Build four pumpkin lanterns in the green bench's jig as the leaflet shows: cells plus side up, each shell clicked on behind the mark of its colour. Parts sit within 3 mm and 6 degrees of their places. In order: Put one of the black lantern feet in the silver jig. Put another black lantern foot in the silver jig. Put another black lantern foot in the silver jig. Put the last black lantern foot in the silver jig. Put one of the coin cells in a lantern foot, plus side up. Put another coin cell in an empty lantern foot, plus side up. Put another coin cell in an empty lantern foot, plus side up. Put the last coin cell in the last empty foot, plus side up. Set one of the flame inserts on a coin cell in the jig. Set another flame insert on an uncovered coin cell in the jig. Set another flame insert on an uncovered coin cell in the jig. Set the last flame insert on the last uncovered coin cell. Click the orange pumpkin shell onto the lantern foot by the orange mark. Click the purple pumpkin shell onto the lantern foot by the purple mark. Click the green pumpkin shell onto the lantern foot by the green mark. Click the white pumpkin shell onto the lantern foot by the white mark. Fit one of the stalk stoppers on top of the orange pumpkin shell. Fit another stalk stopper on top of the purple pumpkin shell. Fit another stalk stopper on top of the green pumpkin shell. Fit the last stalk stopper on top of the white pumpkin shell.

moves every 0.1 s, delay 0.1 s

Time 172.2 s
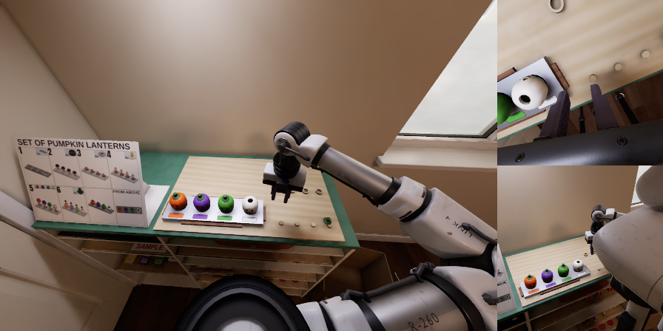C542 R532611331499600500596501472029e589565263

R557500492e504503459
R557500492e500490461
R557500492e498489466
R554502493
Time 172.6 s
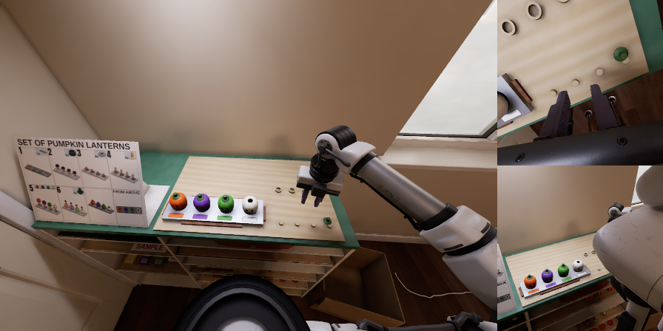C542 R552611328499600500596501472029e590565250

R546506494
R534516496
R519529497
R507535499
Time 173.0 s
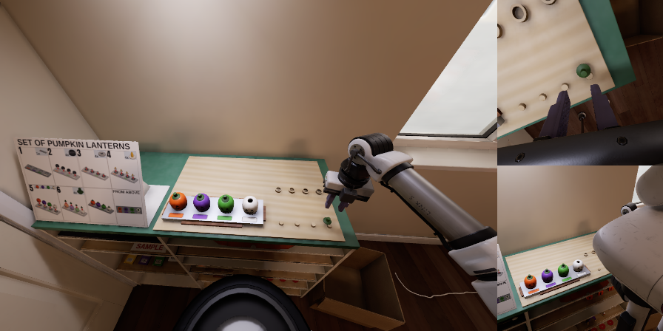C542 R569615326499600500596501472029e590567240

R501531500
R500520500
R500509500
R500502500
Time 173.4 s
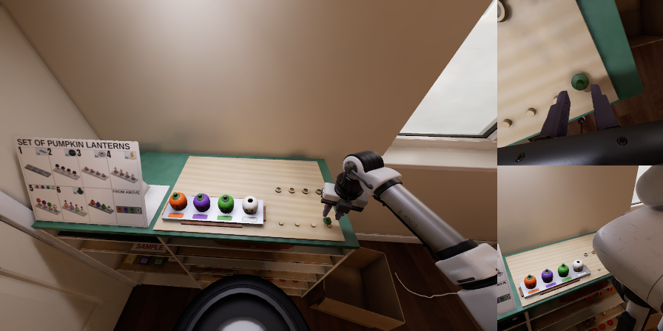C542 R570626326500600500596500472029e590573239

hold
hold
R500505500
R500511500
R500514500
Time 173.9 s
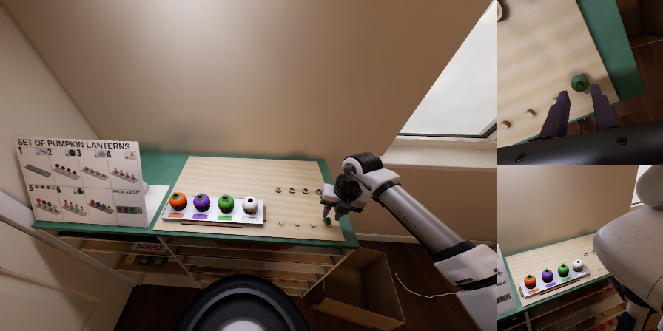C542 R570628326500600500596500472029e590573239

R500514500
R500511500
R500507500
hold
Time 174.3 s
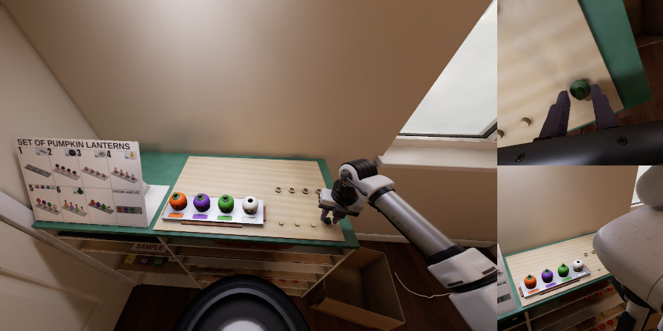C542 R570633326500600500596500472029e590576239

hold
R500500500499500500478
hold
R500500500500500500500
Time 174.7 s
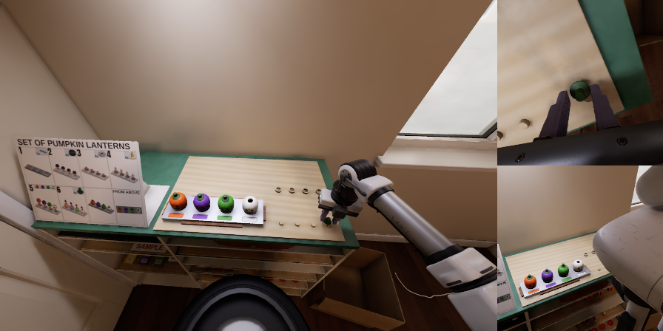C542 R570633327500600500596500472029e591576239

hold
hold
hold
R500498501500500500495
R500489501
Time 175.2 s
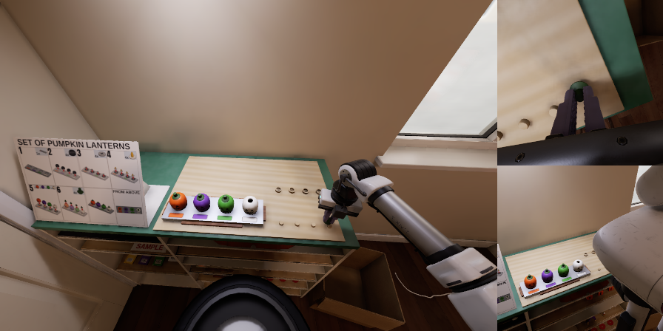C542 R570633326500600500596500472011e591576239

R499477500
R496467500
R492463501
R487464503
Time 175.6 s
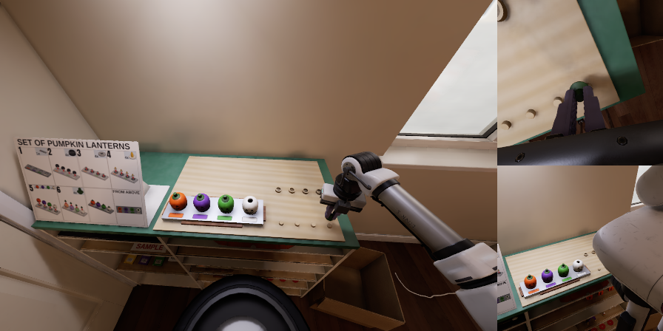C542 R569623327500600500596500472011e590570240

R482468504
R475474505
R470480505
R464487506
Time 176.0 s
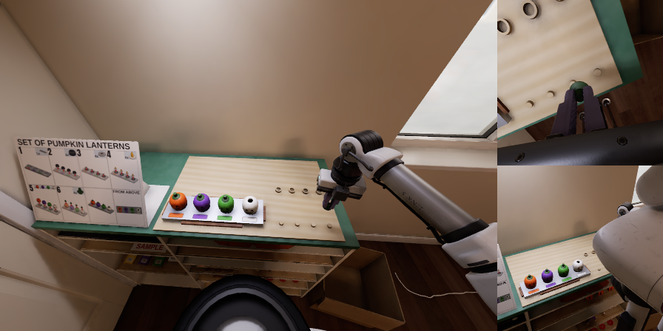C542 R562612328500600500596500472011e590564243

R459492506
R452496508
R448499509
R446500509
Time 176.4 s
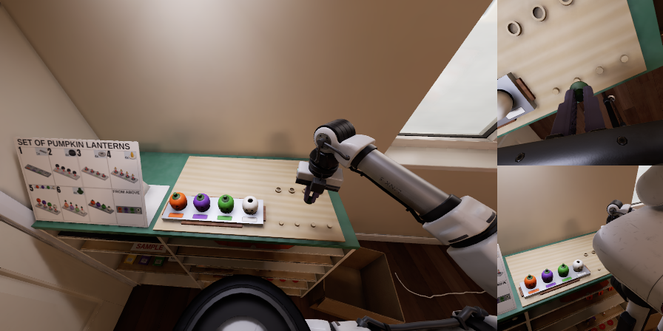C542 R546608330500600500596500472011e589560253

R446500508
R445500508
R445502509
R448504509
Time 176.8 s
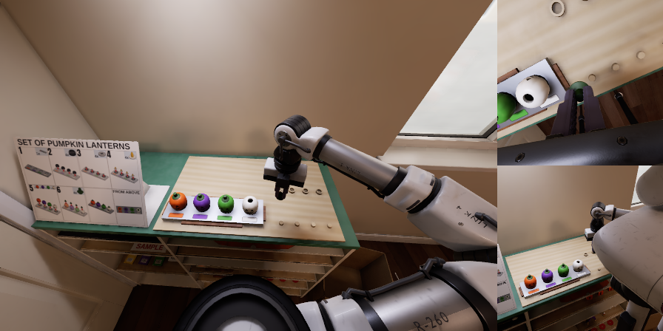C542 R520608334500600500596500472011e584555275

R453506508
R466509505
R479511503
R490508502
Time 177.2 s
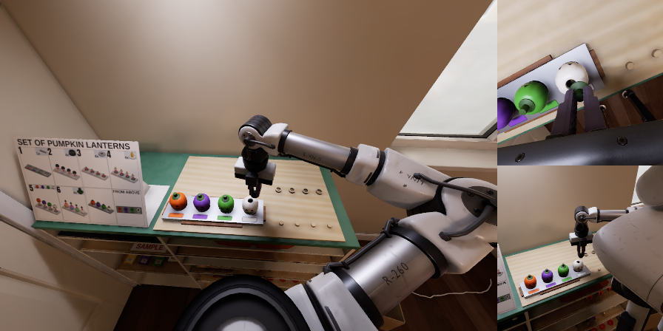C542 R504610336500600499596499472011e579554286

R497503501501500500500
R500500500
hold
hold
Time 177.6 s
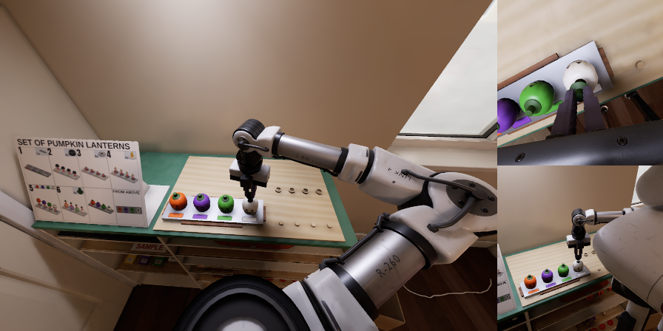C542 R502612336500600500596500472011e578554289

R500502499
R500505499
R500507499
R500508500
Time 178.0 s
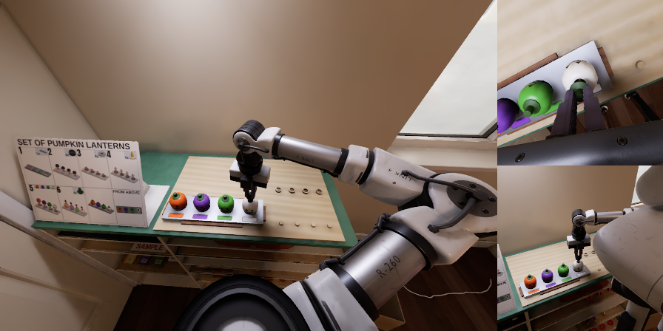C542 R502613336500600500596500472011e578555289

R500509500
R500509500
R500507500
R501505500
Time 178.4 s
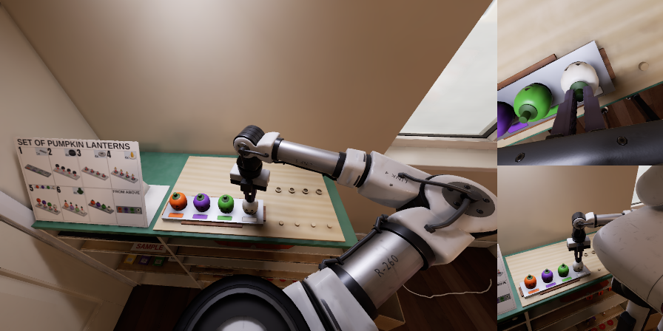C542 R502617336500600500596500472011e578557289

R501503500
hold
hold
R500501500500500500510
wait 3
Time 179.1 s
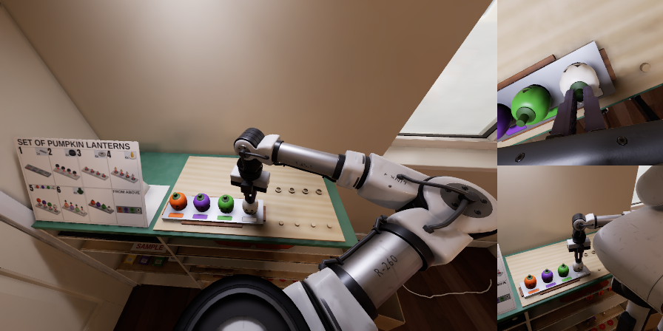C542 R502618336500600500596500472011e578557289

hold
hold
R500494500
R500483500
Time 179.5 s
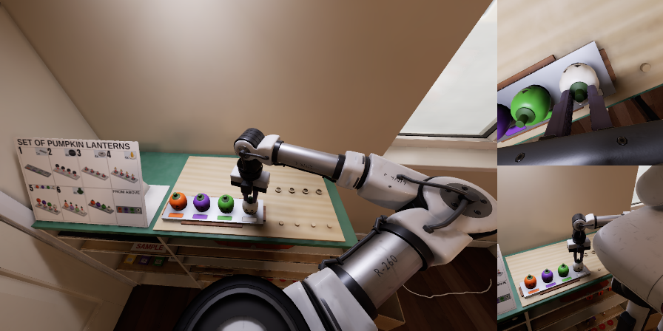C542 R502617336500600500596500472021e578557289

R502473499
R507466497
R515467492500500500540
R525474487499500500540e510490470
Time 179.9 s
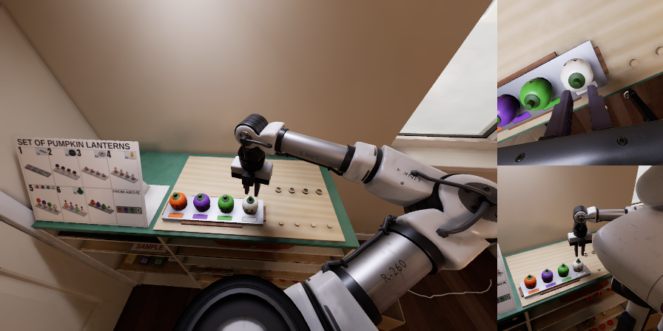C542 R504606335500600500596500472021e578553286

R533482482499500500540
R539487480500500500540
R536491481500500500540
R527494486499500500540
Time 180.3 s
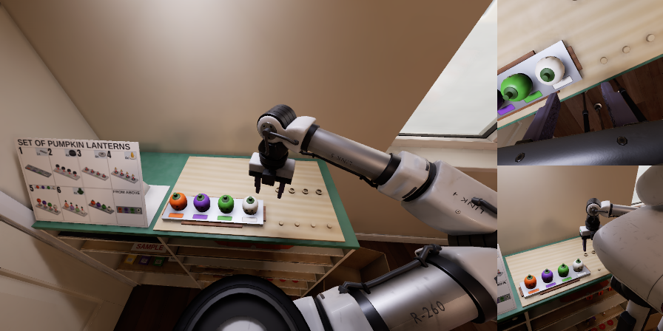C542 R520599327500600501596501472069e585553267

R516497492499500500540
R507499497
hold
hold
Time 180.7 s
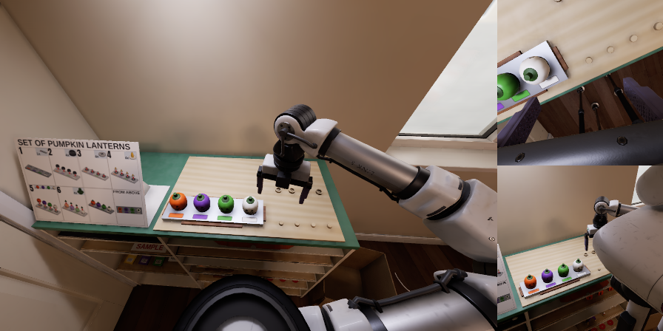C542 R524598325499600500596501472109e586554263

hold
R500500500
hold
hold
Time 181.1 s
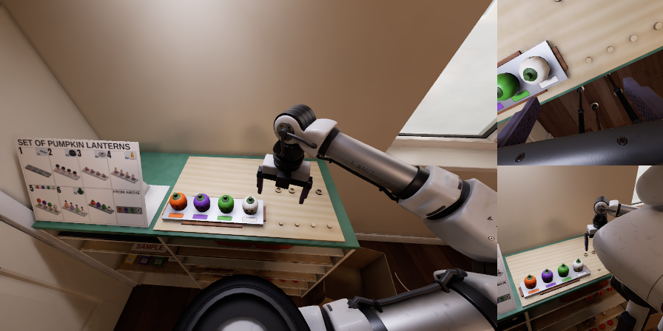C542 R524598325500600500596500472109e586554263

hold
hold
hold
hold
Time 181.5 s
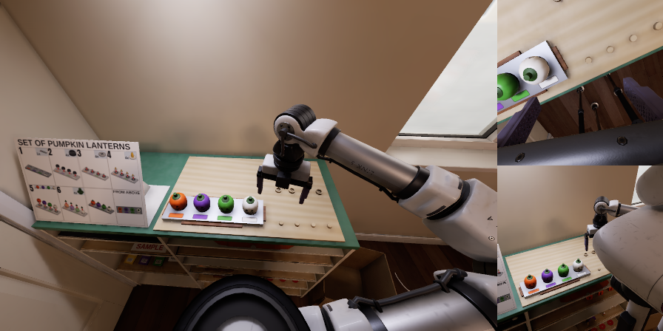C542 R524598325500600500596500472109e586554263

done
